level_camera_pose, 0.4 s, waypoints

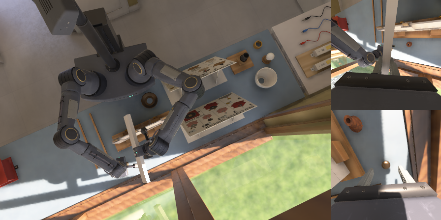R -258 1449 -148, 0 100 0, 21 0 -98, 72. L -145 1178 -50, -51 85 -14, 81 52 26, 19. Base. Camera 1520, 0 99 14, 100 0 0
R435862213500600500521500402072 L464794237449585486581552526019 B500500500

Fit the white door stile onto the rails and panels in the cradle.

R435874213500600500521500402056 L464794237449585487581552526000
